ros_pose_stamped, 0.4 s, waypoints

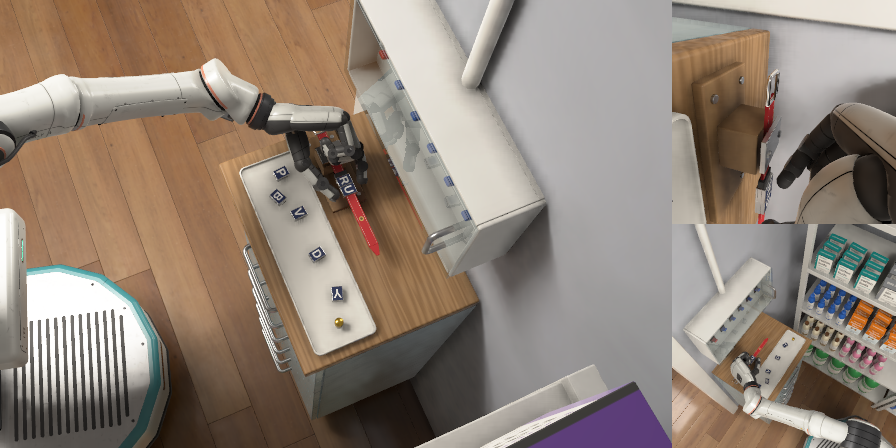R 806 109 71, 36 -79 -50, 92 40 3, 22, tips 20 36 176, 22 97 178, 9 62 95, -14 59 85, -31 56 78. Base. Camera 652 -423 1361, 9 33 -94, 99 -16 4
pose: {position: {x: 0.8062, y: 0.1093, z: 0.0708}, orientation: {x: 0.483, y: 0.720, z: -0.263, w: 0.424}}
gripper: {position: 0.0223}
thumb: {thumb_x: 0.0203, thumb_y: 0.0360, thumb_z: 0.1765}
index: {index_x: 0.0219, index_y: 0.0968, index_z: 0.1783}
middle: {middle_x: 0.0091, middle_y: 0.0624, middle_z: 0.0951}
ring: {ring_x: -0.0142, ring_y: 0.0588, ring_z: 0.0852}
little: {little_x: -0.0309, little_y: 0.0560, little_z: 0.0775}
base: {forward: 0.0000, left: 0.0000, turn_left: 0.000}

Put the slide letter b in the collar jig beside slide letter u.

pose: {position: {x: 0.7810, y: 0.1135, z: 0.0798}, orientation: {x: 0.366, y: 0.788, z: -0.192, w: 0.456}}
gripper: {position: 0.0222}
thumb: {thumb_x: 0.0205, thumb_y: 0.0356, thumb_z: 0.1765}
index: {index_x: 0.0219, index_y: 0.0970, index_z: 0.1783}
middle: {middle_x: 0.0092, middle_y: 0.0617, middle_z: 0.1016}
ring: {ring_x: -0.0141, ring_y: 0.0580, ring_z: 0.0914}
little: {little_x: -0.0300, little_y: 0.0558, little_z: 0.0820}
base: {forward: 0.0001, left: -0.0002, turn_left: 0.000}
